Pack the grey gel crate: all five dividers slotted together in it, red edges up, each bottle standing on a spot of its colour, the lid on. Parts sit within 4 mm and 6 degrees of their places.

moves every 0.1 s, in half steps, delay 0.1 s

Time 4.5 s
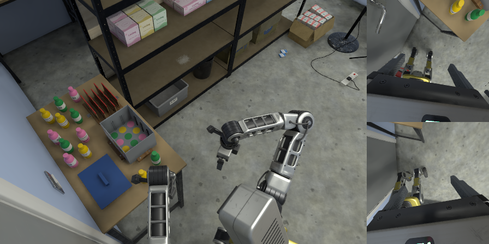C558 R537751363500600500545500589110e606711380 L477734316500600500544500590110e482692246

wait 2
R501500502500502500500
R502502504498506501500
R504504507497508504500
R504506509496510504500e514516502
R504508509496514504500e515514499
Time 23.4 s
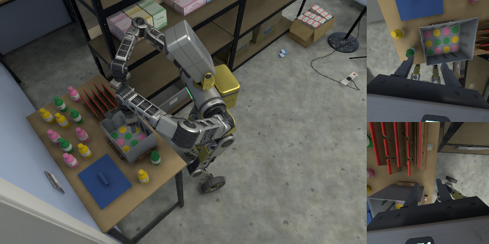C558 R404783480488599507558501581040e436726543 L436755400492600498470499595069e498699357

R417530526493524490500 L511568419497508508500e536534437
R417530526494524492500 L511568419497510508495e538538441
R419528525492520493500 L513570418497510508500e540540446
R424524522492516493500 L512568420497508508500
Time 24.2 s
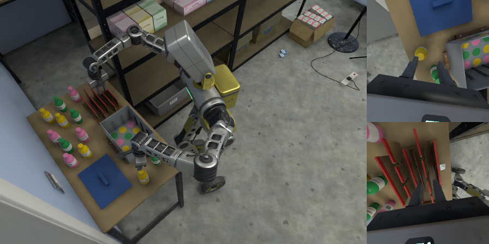C558 R376793489500600501576500565026e430732536 L441784366480598497481499598048e515717335

R500500500498500501500 L503518479498500501500
hold
L500500500
hold
hold
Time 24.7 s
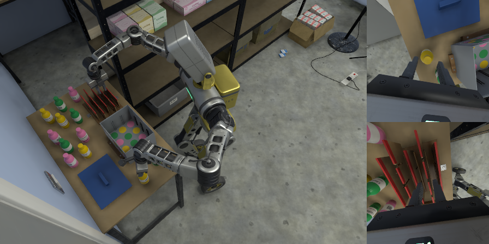C558 R376793489500600500576500565026e430733536 L442786363480598496481500598048e516718334

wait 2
R502512499
R502528499
R502540499502500499500
R500544500
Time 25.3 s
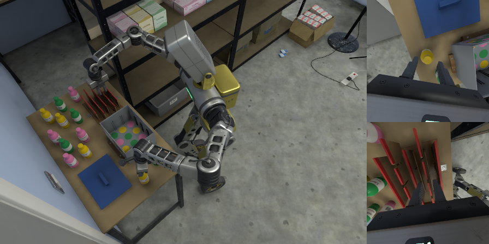C558 R376797489500600500576500565026e430734536 L442786363480598496481500598048e516718334

R499536498
R499524498
R500514500
R500510500
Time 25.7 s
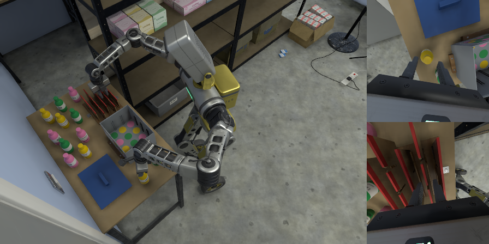C558 R376804488500600501576500565026e429737535 L442786363480598496481500598048e516718334

hold
hold
R500500500500500500474
hold
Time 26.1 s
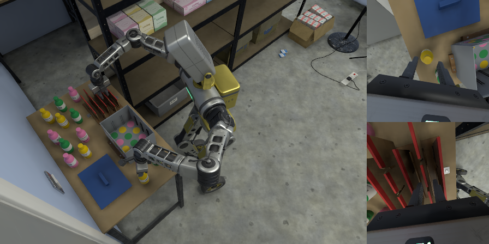C558 R376805488500600500576500565026e429737535 L442786363480598496481500598048e516718334

hold
hold
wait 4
R500498500
R500480500e503486501
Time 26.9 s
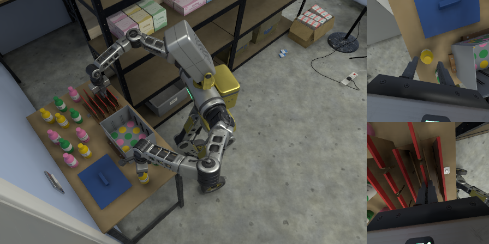C558 R376805488500600501576500565003e429737535 L442786363480598496481500598048e516718334

R502458499e505474502
R507434492e504472500
R513416482e506470499
R523408471e506464495
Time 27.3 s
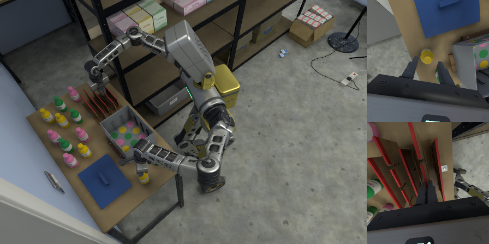C558 R378791487500600500576500565003e431731536 L442786363480598496481500598048e516718334

R531408460e505462488
R535412454e503464483
R539418452e503462479
R547436441e501466475
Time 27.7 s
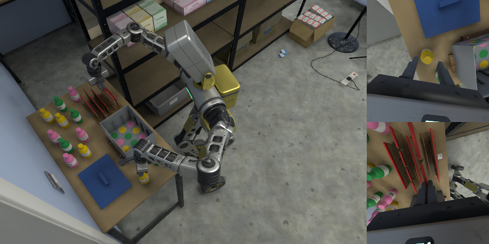C558 R385772477500600500576500565003e431723532 L442786363480598496481500598048e516718334

R557458429e498472470
R561480421e497478466
R564496417e494482461
R565500416
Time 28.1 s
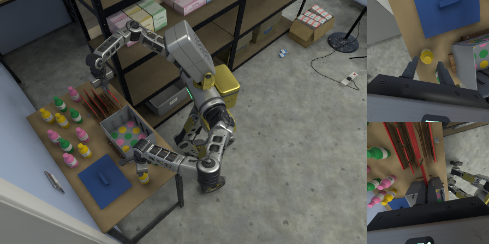C558 R397766463500600501576500565003e431717524 L442786363480598496481500598048e516718334

R565500416
R565500419
R565502419
R565502419e500482437
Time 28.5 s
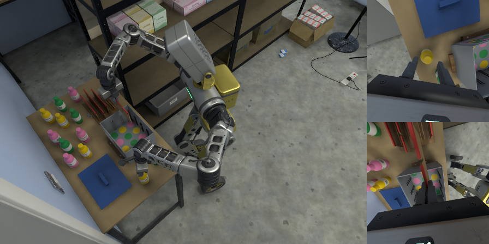C558 R411766444500600501576500565003e429714512 L442786363480598496481500598048e516718334

R562502422e504482436
R548502438498500501500e505488448
R532504457
R516502479
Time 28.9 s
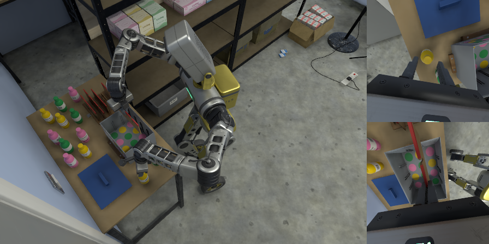C558 R423767429500600500576500565003e430711500 L442786363480598496481500598048e516718334

hold
hold
hold
hold
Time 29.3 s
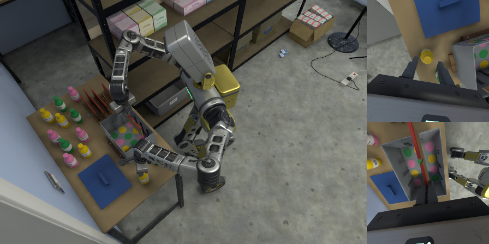C558 R425767428500600500576500565003e430711500 L442786363480598496481500598048e516718334

hold
R500500500
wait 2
R500522500
R500546500
R500560500
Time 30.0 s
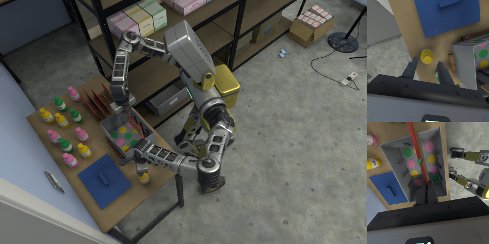C558 R425774428500600500576500565003e429713500 L442786363480598496481500598048e516718334

R500562500
R500556500
R500546500
R500544500
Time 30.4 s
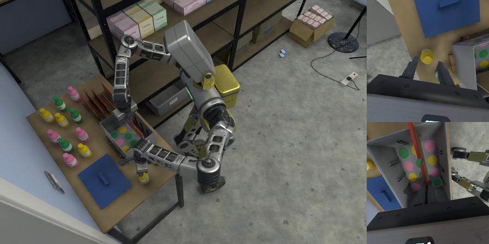C558 R425784428500600500576500565003e427719499 L442786363480598496481500598048e516718334

R500546500
R500552500e495516494
R500558500
R500558500
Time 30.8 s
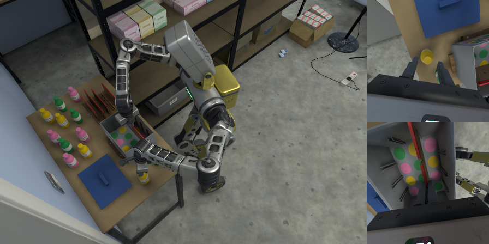C558 R424796428500600500576500565003e425723498 L442786363480598496481500598048e516718334

R500554500
R500540500
R500526500
R502512499
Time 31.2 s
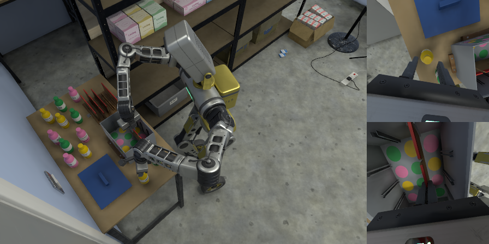C558 R424805428500600500576500565003e424728496 L442786363480598496481500598048e516718334

hold
hold
hold
R500500500500500500517
hold
